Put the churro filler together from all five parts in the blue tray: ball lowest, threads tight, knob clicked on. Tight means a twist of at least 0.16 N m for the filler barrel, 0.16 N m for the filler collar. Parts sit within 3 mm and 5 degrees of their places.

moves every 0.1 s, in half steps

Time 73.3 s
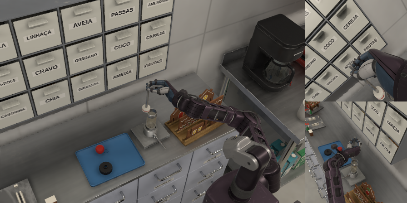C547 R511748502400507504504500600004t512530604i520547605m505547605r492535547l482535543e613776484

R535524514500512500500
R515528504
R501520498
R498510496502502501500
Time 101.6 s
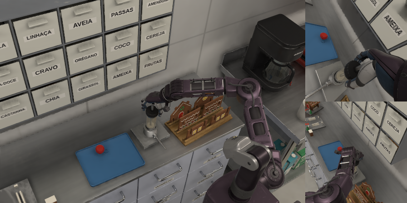C547 R515788504501600500409501541061t512502604i520576605m505577605r492534555l482533548e601731482

R498498499500402500500
R498500499500398500500l500500501
R500500497500396500500
R500500497499402502500
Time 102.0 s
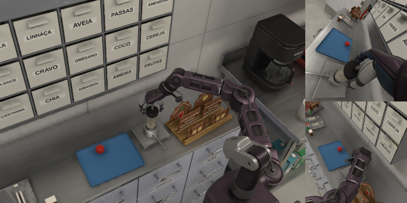C547 R515787505500600500403500475061t512502604i520576605m505577605r492534555l482533550e596744485

R499500494499432502500
hold
hold
hold
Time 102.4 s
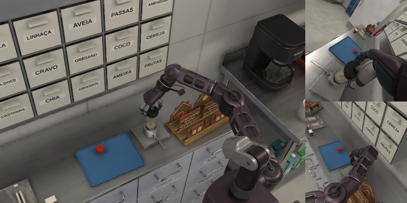C547 R515787504499600499415499447061t512502604i520576605m505577605r492534555l482533550e589748484

hold
Rt500505500i500495500m500495500
R498498499501502498500
R498498499501504498500t500505500i500495500m500495500
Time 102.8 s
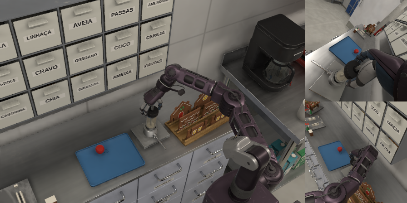C547 R515787505500600500415500448055t513505604i520573605m505573605r492534555l482533550e589748484

R500498497500506500500t500505500i500495500m500495500
R500500497500510500500t500505500i500495500m500495500e512494502
R500498497500518500500t500499500i500498500m500495500e522490502
R500498497500536500500t501506500i499497500m500498500
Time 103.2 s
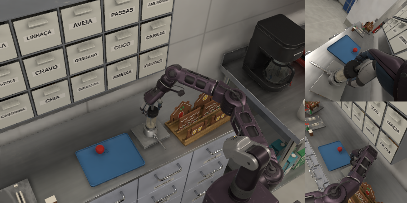C547 R515787505500600500411500454050t512507604i520570605m505569605r492534555l482533550e591746484

R500500497502554501500t502519498i499492499m500493498r500501498l500500498
R503500497502578501500t503531494i499487498m500488497r500500497l501500498e557458503
R501498496500594500500t503532493i499485498m500486496
R499498494499600502500t503532492i498483497m500484496r500500498l501501498
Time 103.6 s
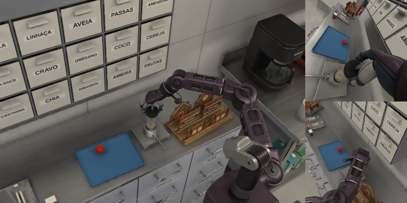C547 R515788505500600500400500501047t512510604i521569605m505569605r492534553l482533548e600739485

R497498495499600502500r500500498
R498498496500598500500r500500498l500500498
R498498496500600500500r499500498l500500498e460442473
R498498496503604500500e450470479
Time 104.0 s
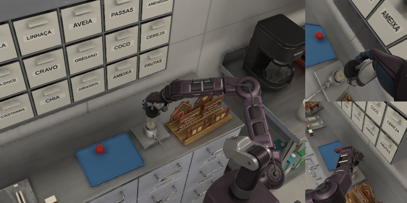C547 R515788505500600499422501563046t511510604i520569605m505569605r492534551l482533546e598725480

R498498496503608500500t506531492r500500498l500500498
R497498497501612498500
R497498497501614498500e406488464
R497498497501614498500r500501499l500501499
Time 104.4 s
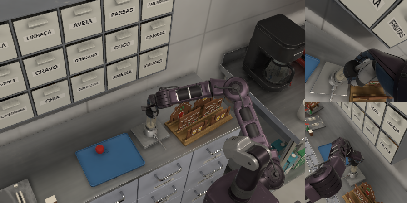C547 R515788505500600499485501599047t512510604i520569605m505568605r492534549l482533544e584723475

R497500497501614498500e394500446
R497500497501594498500e405496439
R497498497501554498500
R497498497r499501499l500501499
